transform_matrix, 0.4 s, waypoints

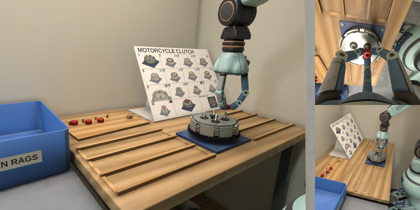R 264 -3 109, 0 0 -100, -97 25 0, 16, tips 0 -16 146, 14 8 146, -14 8 146. Base. Camera -197 486 258, 85 -47 -24, -48 -88 4
matrix: -0.247 -0.969 -0.004 0.264 -0.969 0.247 -0.003 -0.003 0.004 0.004 -1.000 0.109; gripper: 0.016; thumb: 0.000 -0.016 0.146; index: 0.014 0.008 0.146; middle: -0.014 0.008 0.146
base: 0.000 0.000 0.000

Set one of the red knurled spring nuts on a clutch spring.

matrix: -0.249 -0.968 0.003 0.264 -0.968 0.249 -0.003 -0.004 0.002 -0.003 -1.000 0.104; gripper: 0.001; thumb: 0.000 -0.008 0.143; index: 0.003 0.003 0.140; middle: -0.003 0.001 0.140
base: 0.000 -0.001 -0.001
